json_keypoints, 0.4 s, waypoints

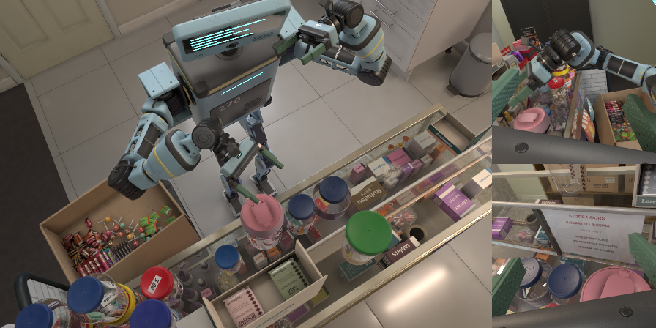R 527 -150 359, 81 37 -45, 41 -91 -1, 110. L 290 88 492, 12 -99 -7, -91 -9 -41, 110. Camera 908 -359 1315, -43 17 -89, 51 85 -8
{"right": {"points": [430.1, -195.2, 412.8, 500.7, -91.3, 359.7, 554.1, -209.4, 357.9]}, "left": {"points": [274.8, 206.5, 500.6, 230.5, 82.1, 465.9, 348.8, 93.2, 518.7]}}

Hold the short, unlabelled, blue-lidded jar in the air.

{"right": {"points": [359.4, -227.7, 391.8, 413.0, -124.0, 321.3, 479.3, -235.2, 327.2]}, "left": {"points": [274.4, 206.5, 500.9, 230.2, 82.2, 466.1, 348.4, 93.3, 519.0]}}
